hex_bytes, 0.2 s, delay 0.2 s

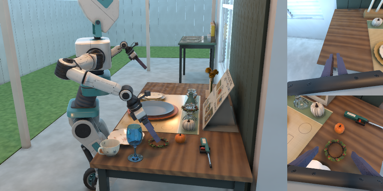R 37 620 1299, 49 86 10, 19 0 -98, 128. L -1 510 2356, 65 75 6, 9 0 -100, 13. Base. Camera 679, -1 31 95, 100 3 0

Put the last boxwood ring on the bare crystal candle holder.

7EF805900800800800000800800800800800800E60800800800
